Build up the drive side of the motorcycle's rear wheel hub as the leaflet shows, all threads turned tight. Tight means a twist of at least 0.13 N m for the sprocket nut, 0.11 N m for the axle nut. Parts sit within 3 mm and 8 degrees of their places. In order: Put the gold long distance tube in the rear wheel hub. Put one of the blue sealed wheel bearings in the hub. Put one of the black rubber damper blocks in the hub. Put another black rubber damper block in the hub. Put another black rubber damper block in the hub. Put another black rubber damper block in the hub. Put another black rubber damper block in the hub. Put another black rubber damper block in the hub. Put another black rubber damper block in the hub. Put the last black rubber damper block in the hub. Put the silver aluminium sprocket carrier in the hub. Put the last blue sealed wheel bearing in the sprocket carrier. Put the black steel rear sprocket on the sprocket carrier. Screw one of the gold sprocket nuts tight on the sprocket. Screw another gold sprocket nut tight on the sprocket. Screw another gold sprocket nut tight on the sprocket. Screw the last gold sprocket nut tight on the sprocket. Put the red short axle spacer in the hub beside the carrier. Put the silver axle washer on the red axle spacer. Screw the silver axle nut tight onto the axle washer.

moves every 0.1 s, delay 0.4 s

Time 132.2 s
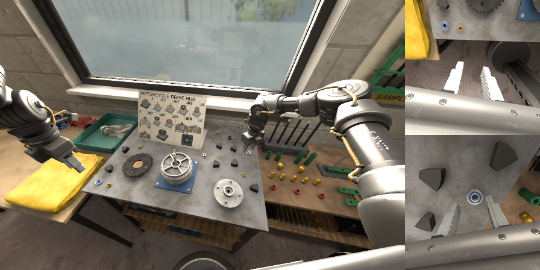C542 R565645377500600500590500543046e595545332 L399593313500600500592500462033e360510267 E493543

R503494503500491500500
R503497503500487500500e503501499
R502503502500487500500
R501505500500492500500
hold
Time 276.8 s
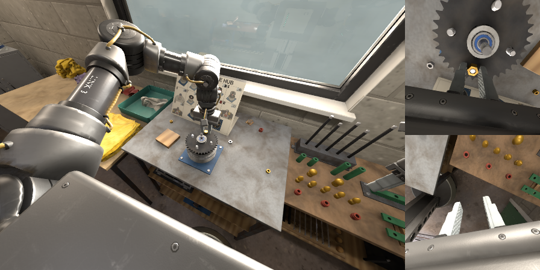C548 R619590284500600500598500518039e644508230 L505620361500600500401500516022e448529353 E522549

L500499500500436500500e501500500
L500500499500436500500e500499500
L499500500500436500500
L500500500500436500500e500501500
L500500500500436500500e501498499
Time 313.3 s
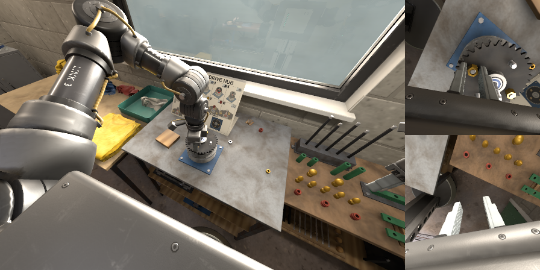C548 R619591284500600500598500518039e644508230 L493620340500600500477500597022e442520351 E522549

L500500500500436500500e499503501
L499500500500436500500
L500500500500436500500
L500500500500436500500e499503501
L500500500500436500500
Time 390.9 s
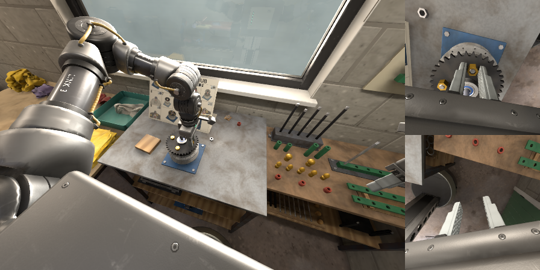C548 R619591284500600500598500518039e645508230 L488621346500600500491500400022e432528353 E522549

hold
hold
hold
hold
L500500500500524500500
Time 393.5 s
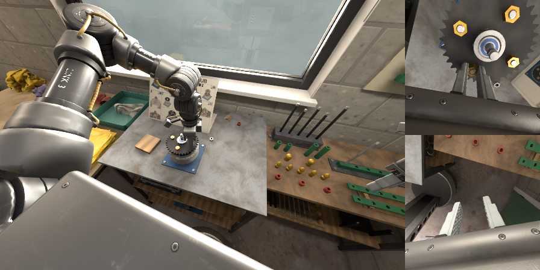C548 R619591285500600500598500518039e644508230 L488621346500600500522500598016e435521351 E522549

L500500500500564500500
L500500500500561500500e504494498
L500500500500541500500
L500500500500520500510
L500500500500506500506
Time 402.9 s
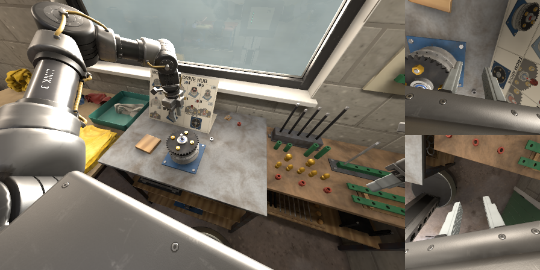C548 R620591284500600500598500518039e645508230 L467617382501600499540500592037e420525350 E522549

hold
hold
B500500494
B500500482
B500500466
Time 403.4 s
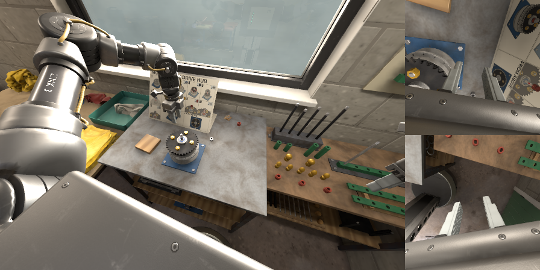C548 R619591284500600500598500518039e645508230 L467618382500600500540500592037e420525350 E522549

R502500498 L502500499 B500500452
L503500499 B500500440
R502501498 L503500500 B500500431
L502499500 B500500427
B500500423
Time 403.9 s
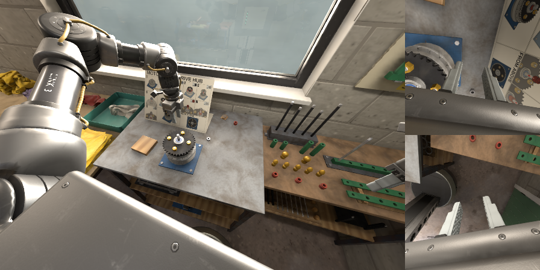C548 R620590284501600500598499518039e645508227 L467618382501600500540500592037e423525351 E522549

B500500425
R500499499 B500500430
B500500437
R499499500 B500500447
B500500460
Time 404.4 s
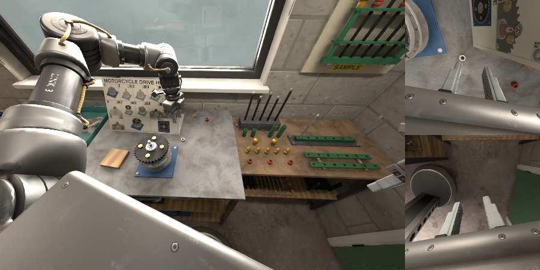C548 R620591284500600500598500518039e645508226 L467618382500600500540500592037e424525352 E522549

L498500500 B500500476
R498500501 B500500491
R498500502 L496500500
hold
L499500500
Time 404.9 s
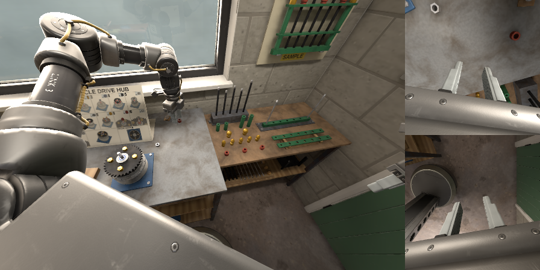C548 R620591284500600500598500518039e644508229 L467618382500600500540500592037e421525350 E522549

hold
hold
hold
hold
L499500501
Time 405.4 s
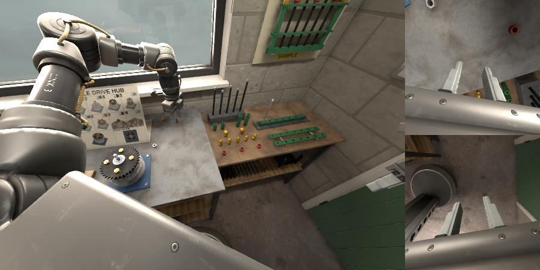C548 R620591284500600500598500518039e645508230 L467618382500600500540500592037e420525350 E522549

L498501507500499500500
L496503515500497500500
L492513526500492500500
L488523535500487500500
L487531541500484500500
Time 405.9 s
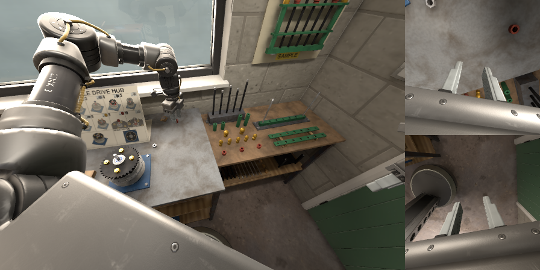C548 R620591284500600500598500518039e645508230 L467618382501600500540500592037e420526350 E522549

L487533543501482500500e521534510
L488534540501482501500e525537509
L488533535501483501500
L492527526501488500500
L496519515501493500500
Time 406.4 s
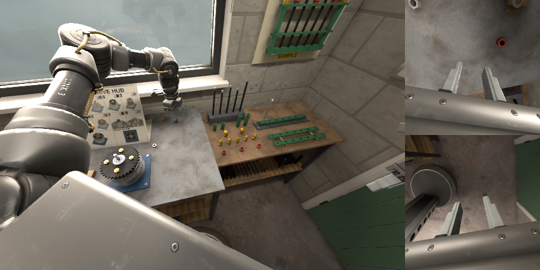C548 R620591284500600500598500518039e645508230 L462627397501600499523501597037e427536353 E522549

L498510506
hold
hold
hold
hold
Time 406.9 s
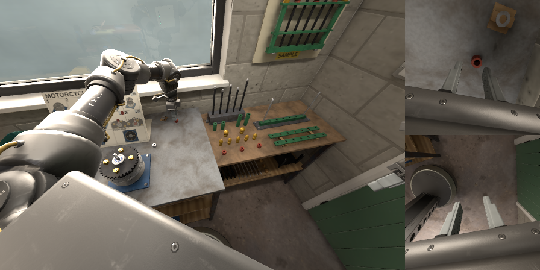C548 R620590284500600500598500518039e644508230 L458640410500600500502500600037e437548355 E522549

L500496502
L500494504
L501497504
L501504502
hold
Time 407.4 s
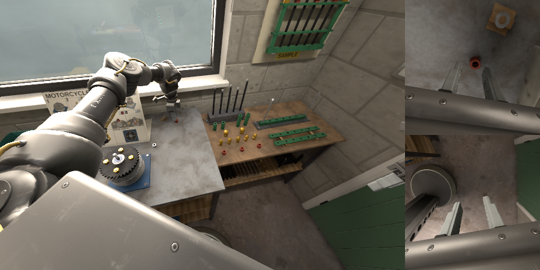C548 R620590284500600500598500518039e644508230 L458639411500600500501500600037e437547355 E522549

L499503501
hold
hold
hold
L500505499
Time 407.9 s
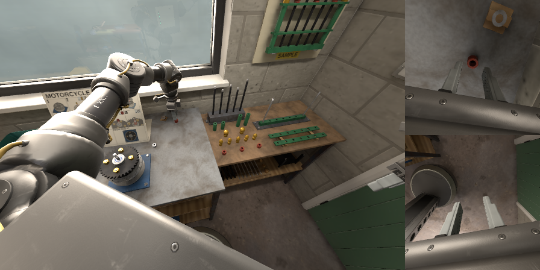C548 R620590284500600500598500518039e644508230 L458640412500600500501500600037e439548356 E522549

L500510499
L500515499
L500515500
L500513500
L500510500
L500506500
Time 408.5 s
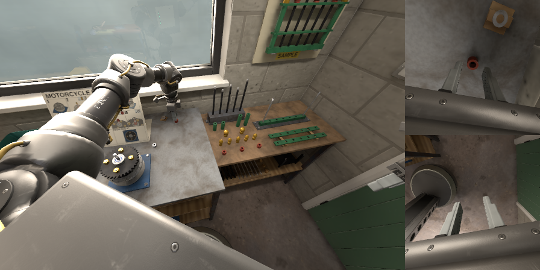C548 R620590284500600500598500518039e644508230 L458642412500600500501500600037e440551356 E522549

L500503500
hold
L500500500500500500463
hold
hold
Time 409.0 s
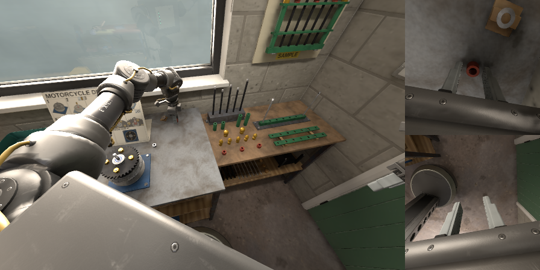C548 R620590284500600500598500518039e644508230 L458648412500600500502500600037e441554356 E522549

hold
hold
hold
hold
hold
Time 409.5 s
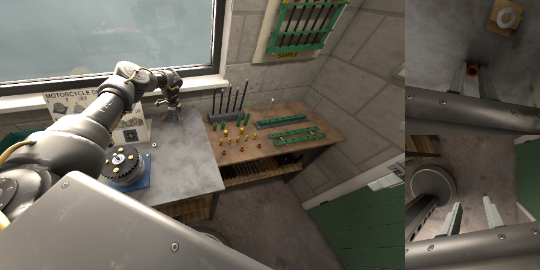C548 R620590284500600500598500518039e644508230 L458648412500600500502500600022e441554356 E522549

L500494497
L499488491
L499479479
L498473465
L497468455
L497468450
L497470449
L498474452
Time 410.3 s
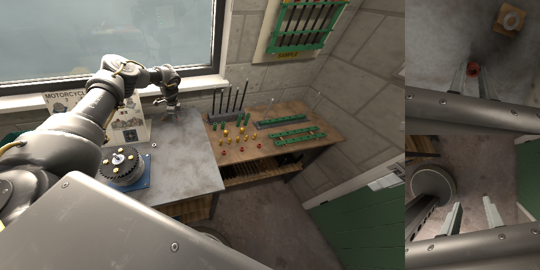C549 R620590284500600500598500518039e644508230 L458641404500600501502499600022e429546355 E522549

L498483461
L498493472
L499499485
hold
hold
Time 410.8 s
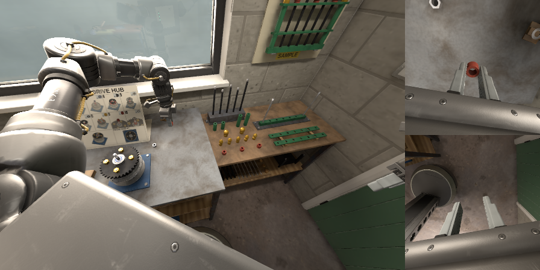C548 R620590284500600500598500518039e644508230 L457627382500600501502499600022e410536349 E522549

L500500500
hold
hold
B500500501
B500500509
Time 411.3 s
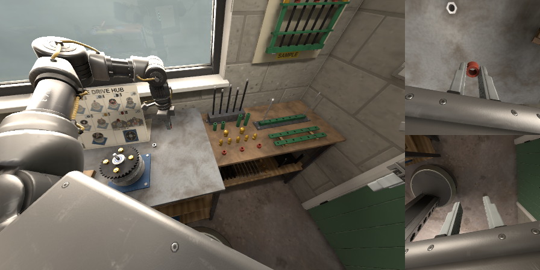C548 R620590284500600500598500518039e644508230 L456627378500600500501500600022e408536348 E522549

B500500525
R499500501 L499500500500499500500 B500500544
L497501500 B500500559
R497499502 L496501500 B500500567
R498499501 B500500570
B500500565
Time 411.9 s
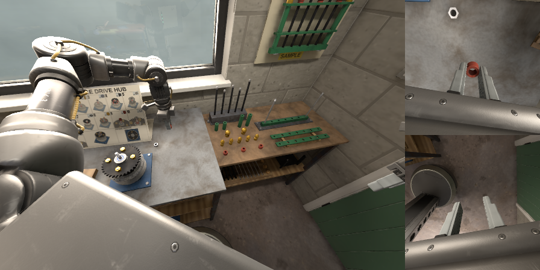C548 R619590284500600500598500518039e643508233 L456627378500600500501500600022e405536347 E522549

B500500557
B500500542
B500500525
R501500499 L502500500
R502500498 L503499500
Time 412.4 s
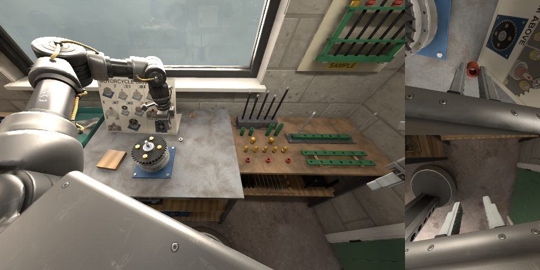C548 R619590285500600500598500518039e645508230 L456627378500600500501500600022e408536348 E522549

hold
hold
hold
hold
hold
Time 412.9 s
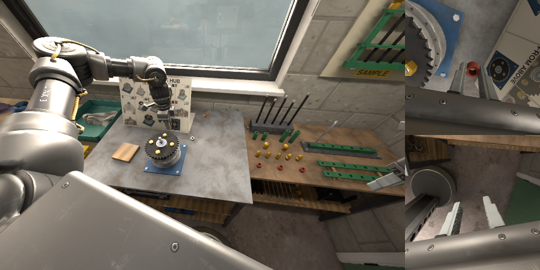C548 R620590284500600500598500518039e644508230 L456627378500600500501500600022e408536348 E522549

hold
hold
L500496500
L500491499
L501481497
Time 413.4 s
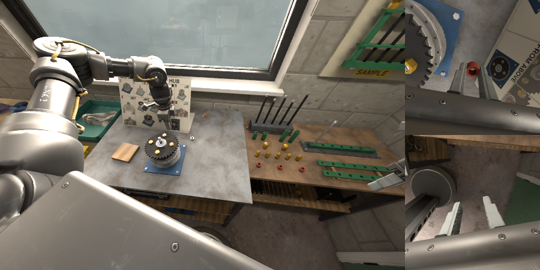C548 R620590284500600500598500518039e645508230 L456627378500600500501500600022e408536348 E522549

L503473493e500477495
L507468485e501473494
L511467476e500473493
L511469466e498472491
L508474460e496475490
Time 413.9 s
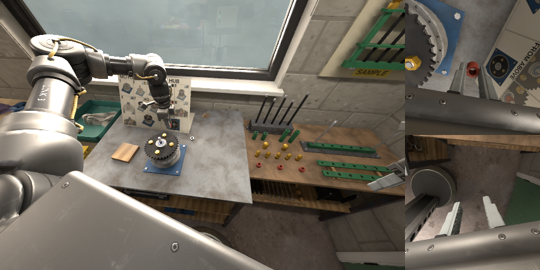C549 R620590284500600500598500518039e645508230 L457622377500600500501500600022e408532347 E522549

L501478454e489481488
L494482452e482488487
L487486455e478492486
L482491460e478491485
L485497473e484492488
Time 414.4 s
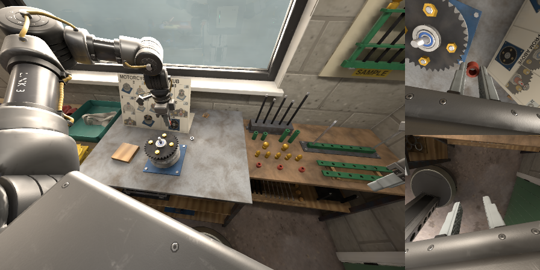C548 R620590284500600500598500518039e644508230 L461608363500600501501499600022e405519343 E522549

L491502484e492494493
L497505494e497499498
L500505499
L500504500
hold
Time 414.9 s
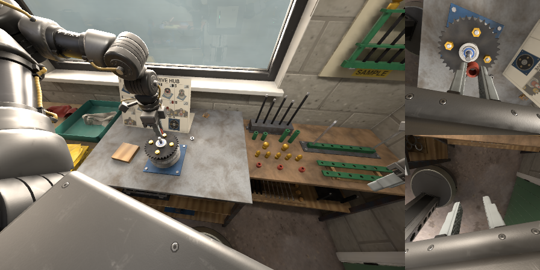C548 R620590285500600500598500518039e645508230 L455603345500600501501499600022e397515337 E522549

hold
hold
hold
L500503500
L500505500
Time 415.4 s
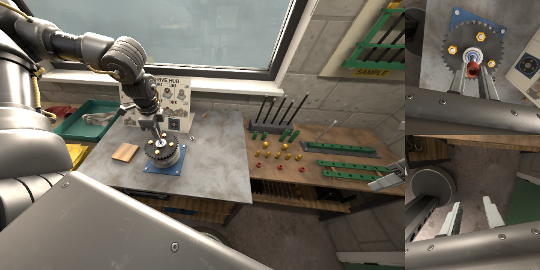C548 R620590284500600500598500518039e644508230 L454605344500600500501500600022e397516337 E522549

L499506500
L499505500
L500505500
L500504500
L500503500
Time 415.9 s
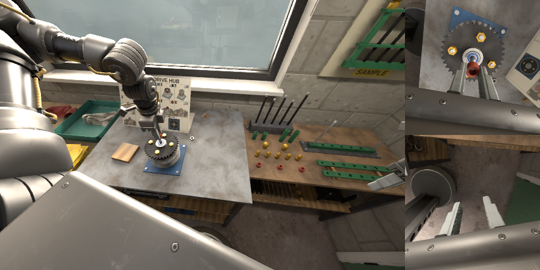C548 R620590284500600500598500518039e644508230 L454607344500600500501500600022e397517337 E522549

L500501500
hold
hold
L500503499
L500507499
